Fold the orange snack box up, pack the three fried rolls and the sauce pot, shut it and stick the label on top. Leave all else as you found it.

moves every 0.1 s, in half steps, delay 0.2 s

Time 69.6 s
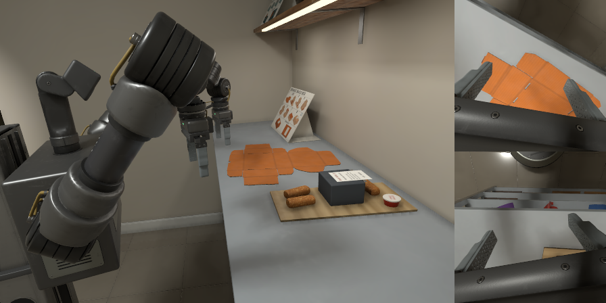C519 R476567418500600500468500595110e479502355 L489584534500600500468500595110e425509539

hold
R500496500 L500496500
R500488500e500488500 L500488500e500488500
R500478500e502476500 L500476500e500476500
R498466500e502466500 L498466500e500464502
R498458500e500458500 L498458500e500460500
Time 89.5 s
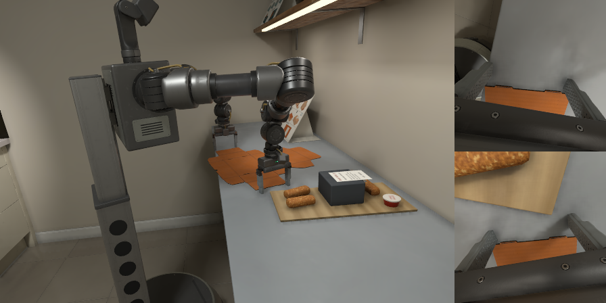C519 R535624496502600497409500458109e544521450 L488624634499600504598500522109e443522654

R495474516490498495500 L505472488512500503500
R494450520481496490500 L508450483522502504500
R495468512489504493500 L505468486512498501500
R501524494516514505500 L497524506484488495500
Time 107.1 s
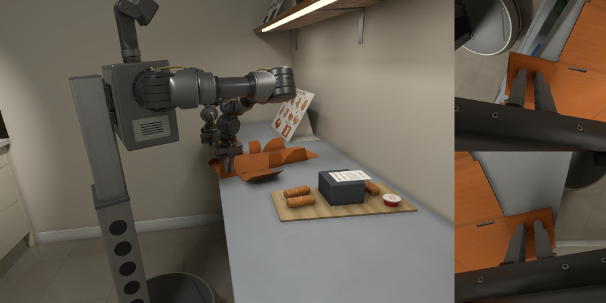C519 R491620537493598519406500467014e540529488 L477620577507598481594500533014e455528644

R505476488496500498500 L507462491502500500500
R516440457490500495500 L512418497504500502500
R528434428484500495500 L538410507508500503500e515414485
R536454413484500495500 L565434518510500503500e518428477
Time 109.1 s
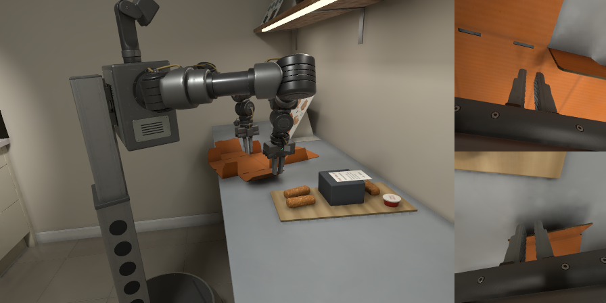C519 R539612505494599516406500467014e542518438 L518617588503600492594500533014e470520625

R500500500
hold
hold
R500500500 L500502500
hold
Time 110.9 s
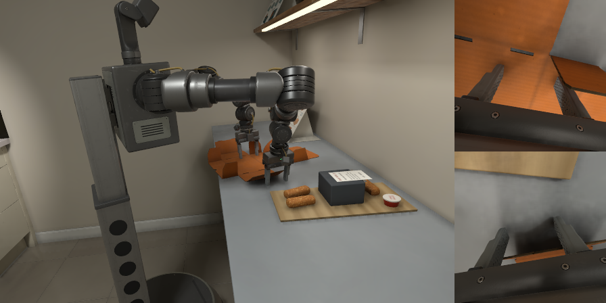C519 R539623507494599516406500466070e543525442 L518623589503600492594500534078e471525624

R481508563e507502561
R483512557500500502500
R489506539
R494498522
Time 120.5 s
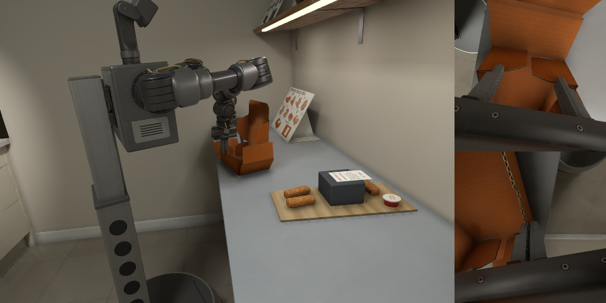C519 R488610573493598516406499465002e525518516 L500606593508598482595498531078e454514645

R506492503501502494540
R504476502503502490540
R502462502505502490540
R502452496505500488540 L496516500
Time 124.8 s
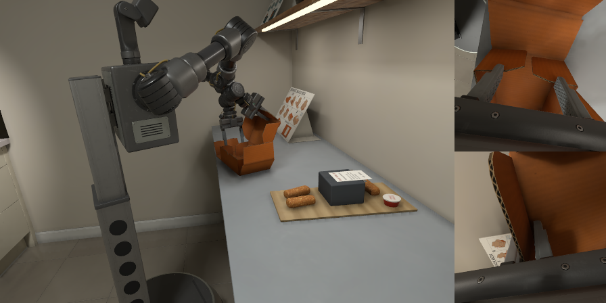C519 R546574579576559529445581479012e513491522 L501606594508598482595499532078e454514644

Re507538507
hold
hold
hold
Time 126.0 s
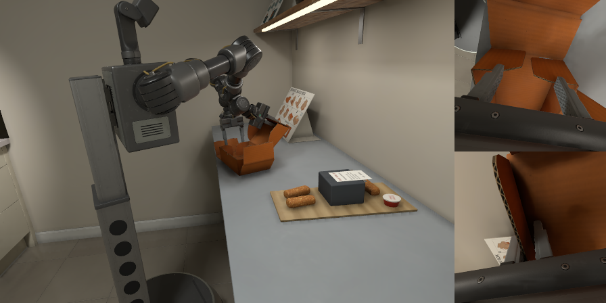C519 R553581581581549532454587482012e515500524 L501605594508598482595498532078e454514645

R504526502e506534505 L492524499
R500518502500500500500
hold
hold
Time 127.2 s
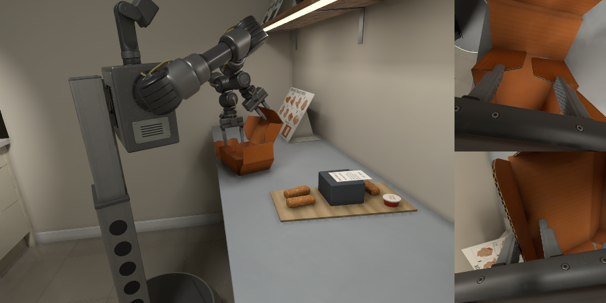C519 R539566576553582521424557470028e517479510 L501606593507598481595499531077e454514644

R481488416501468506500
R498518403501458506500
R507536398501454506500
R507538400499454506500
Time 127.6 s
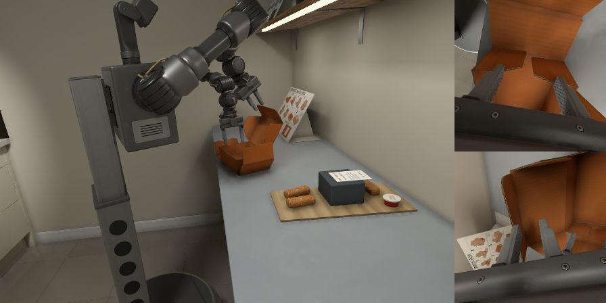C519 R531558562545584529427554457028e525474489 L501606594507598481595499531077e454514644

R505538400499452506500
R502540404498450504500
R503550418492446495500
R502562434485442487500
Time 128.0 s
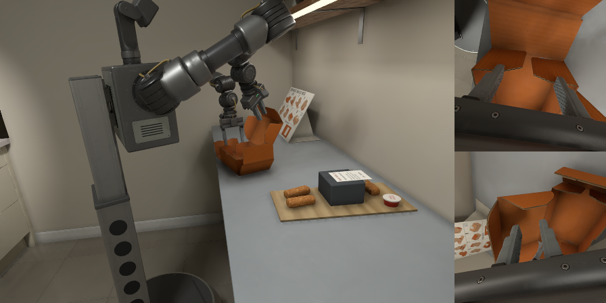C519 R532565541530586542444551435028e536485457 L501606593507598481595499531077e454514644

R500568454482442480500
R499570464480442476500
R501570468480444474500
R501570468478444472500
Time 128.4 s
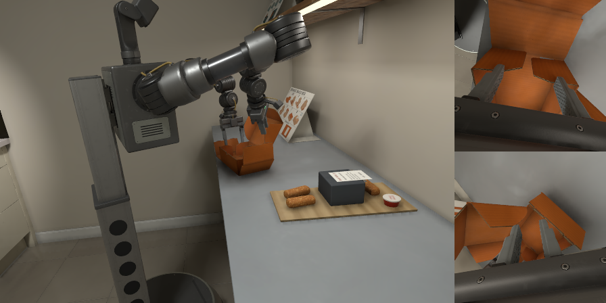C519 R532578528521588544480547414028e539497444 L501606593507598481595499531077e454514644

R501568468480444472500
R501564470480448476500e507538493
R502542480487466485500
hold
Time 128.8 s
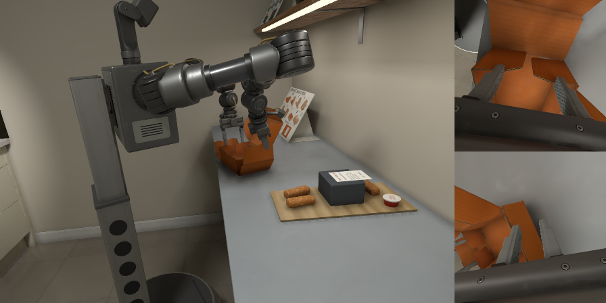C519 R531592521521589539524534409028e541507442 L501606593507598481595499531077e454514644

R502502502
hold
hold
hold
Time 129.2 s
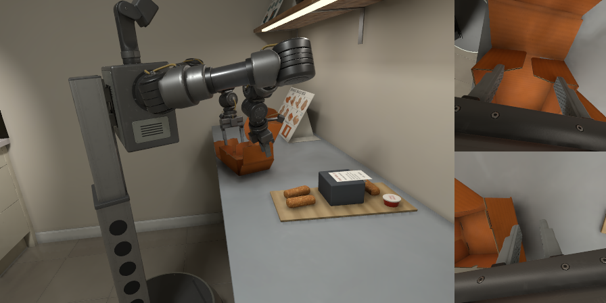C519 R532596519522590538535530411028e541508442 L501606593507598481595499531077e454514644

R497516512500500498508
R494534524501502494500
R489544529503502494500
R491538533503504492500
R486520543505504488500
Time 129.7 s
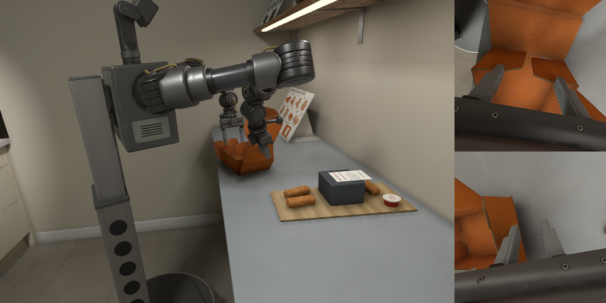C519 R531600522524589538535529411036e543513448 L501606593507598481595499531077e454514644

R481502557505504484500
R478496564503504484500e493480630
R480498567499504486500
R485506563495504488500
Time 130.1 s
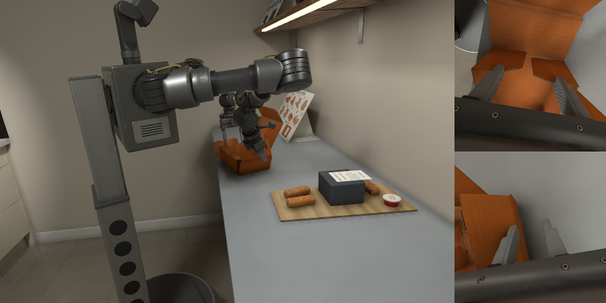C519 R527603531533585541535529411036e543513467 L501606593507598482595499532077e454514644

R487512555493502491500
R492520547487500493500
R497532534477500492500 L496524502
R504546520473500492500
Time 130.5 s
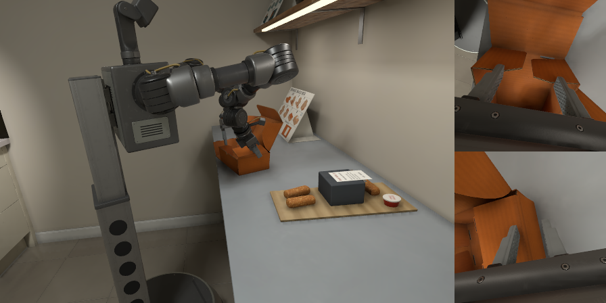C519 R524603542541583537535524409035e538510491 L500605593507598482595499531078e454514644

R507558509472500494500
R514578495474500498500
R519598490476502500500
R512506505500500502500 L514506505500500502500
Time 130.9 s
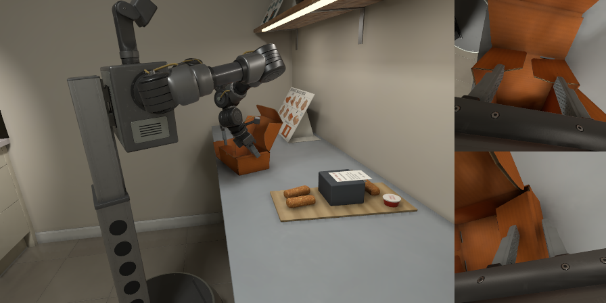C519 R523605546547584526537509407036e533510503 L500605593507598482595499532076e454514644

hold
hold
R502510498 L498510502500500502500
L500510502
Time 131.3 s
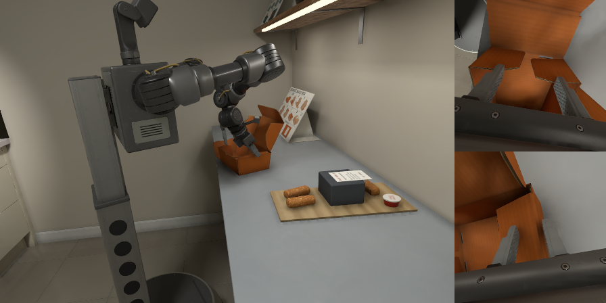C519 R524605547547584528537511408036e533510503 L501605594507598482595499532077e454513645

hold
R502512496 L500512500
R502518498496498504500 L500516502
R504524496494498505500 L500522502
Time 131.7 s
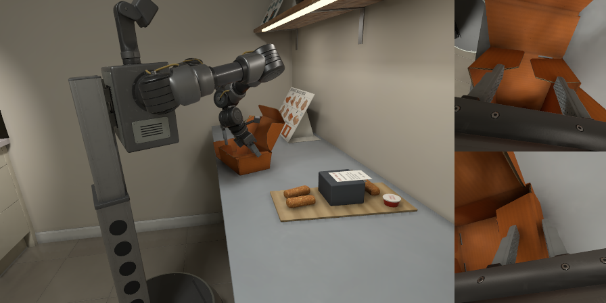C519 R524605547547584527537510407036e533510503 L501605594508598482595498532078e454514645

R504530496491498507500 L500526502
R504534496491498507500 L500528502
L500530502
hold
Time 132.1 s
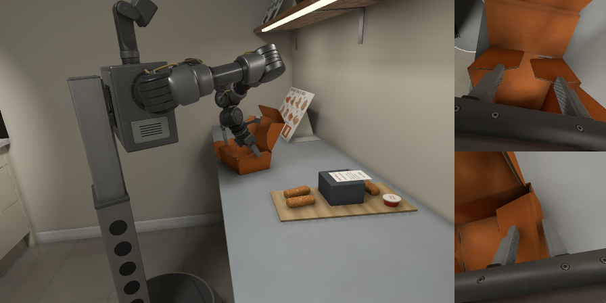C519 R524605547546585527538509408036e534510501 L501605594509598482595497532077e454514645

hold
hold
hold
hold
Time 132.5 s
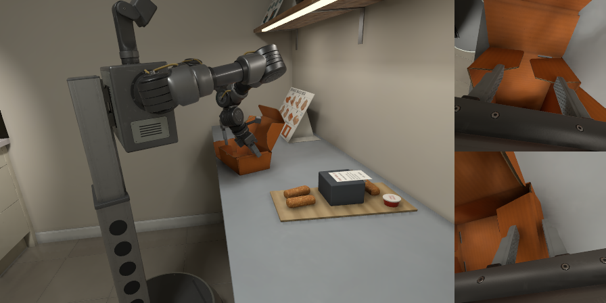C519 R524605547545585528538510408036e534511500 L501605594509598482595497531077e454514645

hold
hold
hold
hold
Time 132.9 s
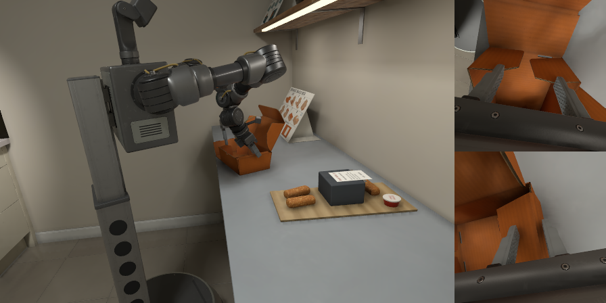C519 R524606547545585528538510408036e534511500 L501605594509598482595497531077e454514645

hold
hold
hold
hold
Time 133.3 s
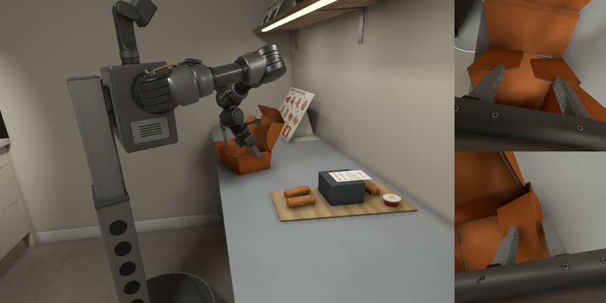C519 R524606547545585528538510408036e534511500 L501605594509598482595497531077e454514645

hold
L498528502
hold
hold
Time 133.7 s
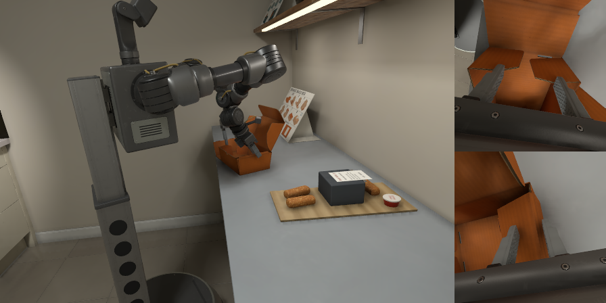C519 R524606547545585528538510408036e534511500 L501605594509598482595497531076e454514645

hold
hold
hold
hold
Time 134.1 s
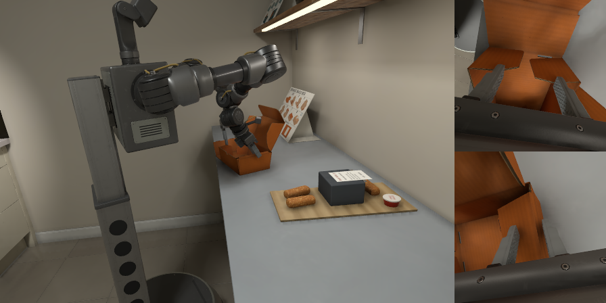C519 R524606547545585528538510408036e534511500 L501605594509598482595497531076e454514645

hold
hold
R504528496
hold
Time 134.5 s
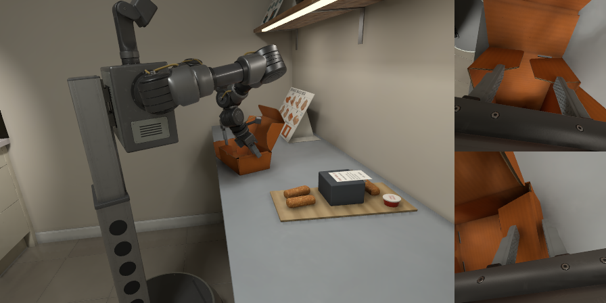C519 R524606547545585528538510408036e534511500 L501605594510598482595497531076e454514645

hold
hold
hold
hold
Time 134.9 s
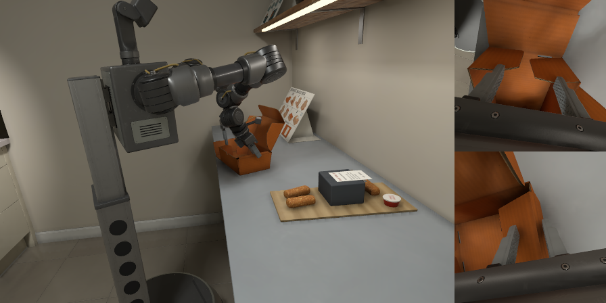C519 R524606547545585528538510408036e534511500 L501605594510598482595497531076e454514645

hold
hold
hold
hold
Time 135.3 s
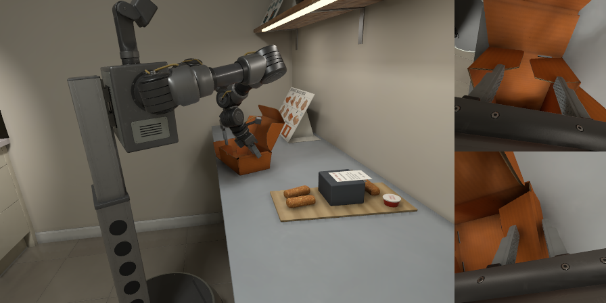C519 R524606547545585527538510408036e534511500 L501605594510598482595497531076e454514645

hold
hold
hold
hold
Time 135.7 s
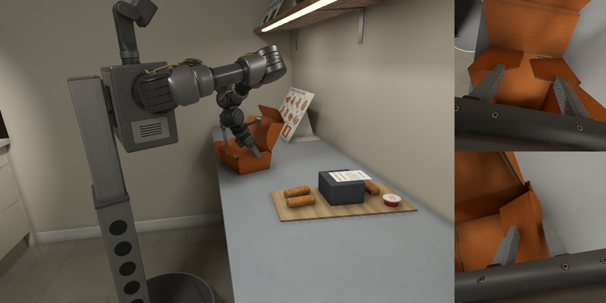C519 R524606547545585527538510408036e534511500 L501605594510598482595497531076e454514645

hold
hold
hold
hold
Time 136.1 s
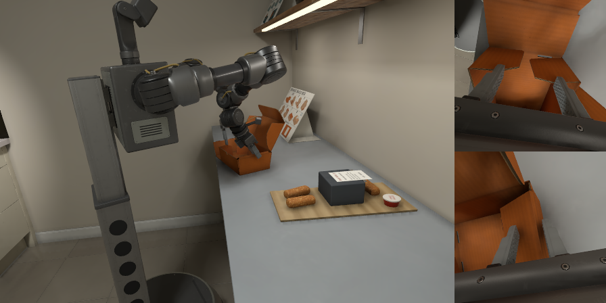C519 R524607547545585527538510408036e534511500 L501605594510598482595497531076e454514645

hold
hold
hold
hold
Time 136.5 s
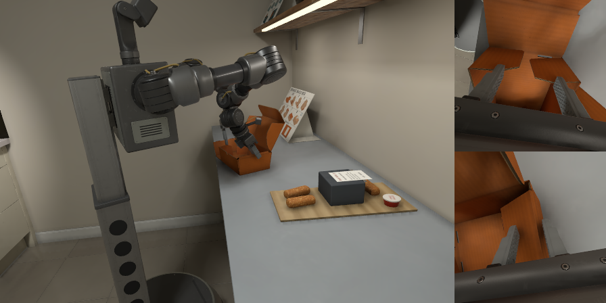C519 R524607547544585527538509408036e534512500 L501605594510598482595497531076e454514645

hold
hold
L500528502499498506487
R506512501496500500500 L498530502
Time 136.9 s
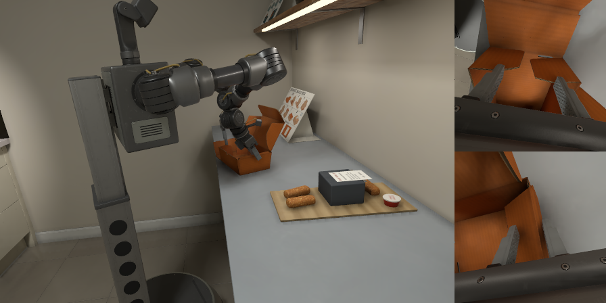C519 R524609547544586526538508408036e534513501 L501605594509598481595497531077e453514645

R508520499494500499500 L496530502
R508526499492500499500 L494532501
R508524501
R508526499494500499500
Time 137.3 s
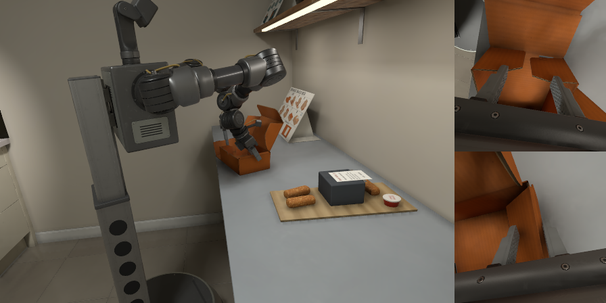C519 R525611546544586524538506408036e534514502 L501606593509598481595498532063e453515645

R510530497492500499500
R512532495490500497500
R510532495492500497500
hold
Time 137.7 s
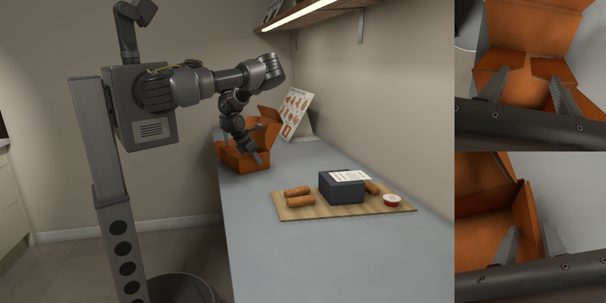C519 R526616546545587520538501408036e533518504 L501606593509598481595497532063e453515645

R506512501
R506510501
hold
hold
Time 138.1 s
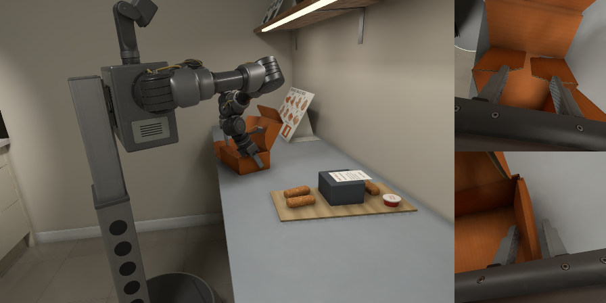C519 R526618545545588517538499408036e533520504 L501606593509598481595498532063e453515645

R508522497500500498464 L498526502502500504465
R511532493 L495524506498500504500
R513532491 L490506517478496498500
L485488533461498491500
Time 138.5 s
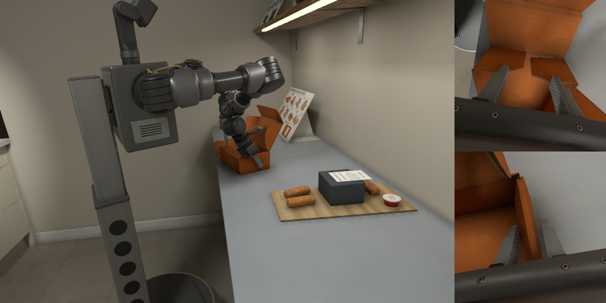C519 R526619545544588517538499407019e533520504 L501606594509598480595497532062e453515645

L479478552467516483500
L474478568486538479500e418488547
L474488566504552480500e447476528
L479496558514556481500
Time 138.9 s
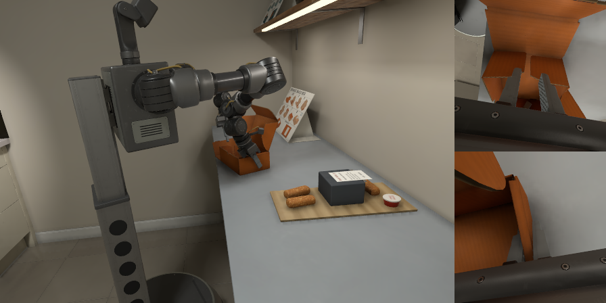C519 R526619544543589517539499408008e535520501 L495602603516591461597493521028e435518659

L481504557518556481500
L483508557516556481500
L488510551514558481500
L492510547514558483500
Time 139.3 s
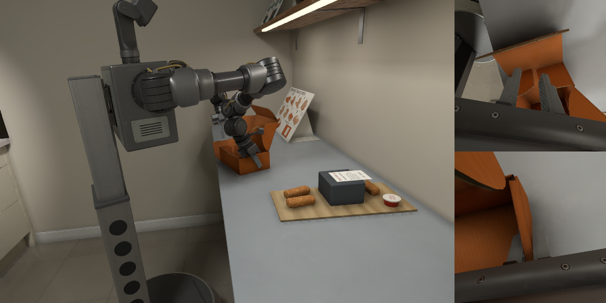C519 R526619544543589518539500408008e534520502 L490602615513592464596479480028e428514662

L494514546514556483500
L496514546512558483500e494486501
L496516544512558483500e496486500
L496514544512558483500
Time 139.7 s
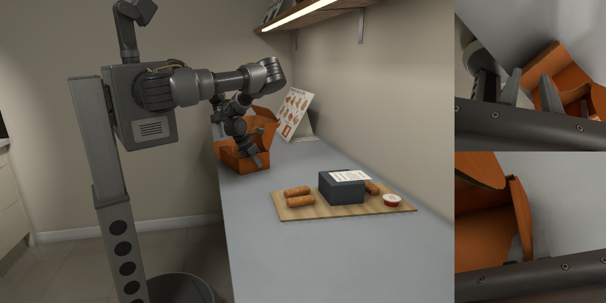C519 R526619544543589518539500408008e534520502 L488604625512594467576471442028e426512662

L496516544512558481500
L499520540512554483500e490510505
L502548518515534493500e514528497
L511574493516514503500
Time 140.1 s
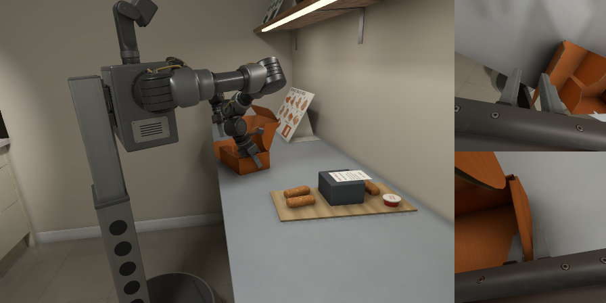C519 R526619544543588518539500408008e534520502 L486607633512595471542469415028e424511663

L521578464514504505500
L527566446510500505500
L527546446506498503500
L522528458504498502500
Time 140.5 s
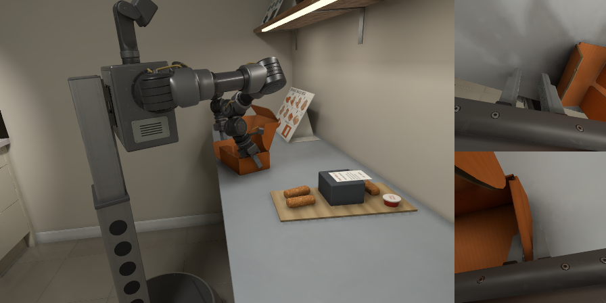C519 R526619544543588518539500408008e534520502 L489621628508597479537478410028e435519659

L519514464
L519514464
R510528497 L519514471496502500500
L516512479494502497500
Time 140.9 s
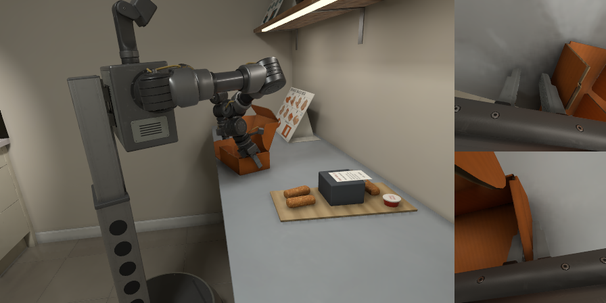C519 R526619544543588518539500408008e534520502 L491623621507598483539481410030e441521655

L511504487487500491500
L513492485477500484500
L514476483480498480500
L514460477490496477500
